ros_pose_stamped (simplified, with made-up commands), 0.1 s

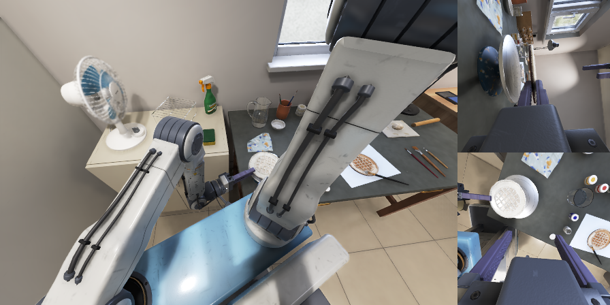R 429 -456 1092, 0 0 -100, 0 -100 0, 80. L 477 -281 875, -1 -100 0, 0 0 100, 7. Camera 226 -36 1428, 55 -30 -78, -48 -88 0
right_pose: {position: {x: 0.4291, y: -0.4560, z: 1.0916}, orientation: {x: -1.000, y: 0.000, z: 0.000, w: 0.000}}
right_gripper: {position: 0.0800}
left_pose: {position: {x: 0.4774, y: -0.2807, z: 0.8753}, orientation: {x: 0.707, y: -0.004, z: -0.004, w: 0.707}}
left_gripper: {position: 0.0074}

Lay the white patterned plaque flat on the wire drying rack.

right_pose: {position: {x: 0.4290, y: -0.4559, z: 1.0918}, orientation: {x: -1.000, y: 0.000, z: 0.000, w: 0.000}}
left_pose: {position: {x: 0.4956, y: -0.2709, z: 0.8796}, orientation: {x: 0.707, y: 0.005, z: 0.006, w: 0.707}}
left_gripper: {position: 0.0000}
